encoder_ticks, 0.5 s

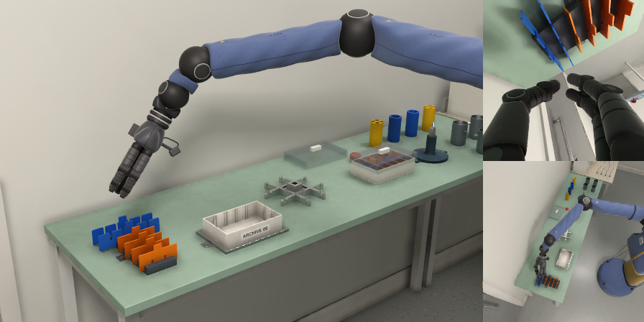R joints 97 14 -104 67 -43 17 28, 1034 146 146, 25 56 -79, -61 73 32, 10, tips 0 -17 176, 15 15 178, -15 15 178. Torso joints 639. Base. Camera 29 1232 794, 48 -79 -37, -86 -52 -1
3156,2212,865,2808,1556,2242,2364,10,0,-17,176,15,15,178,-15,15,178,639,0,0,2048

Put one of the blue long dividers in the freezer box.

3126,2189,901,2706,1527,2334,2418,11,0,-17,177,15,16,178,-15,16,178,639,0,0,2048
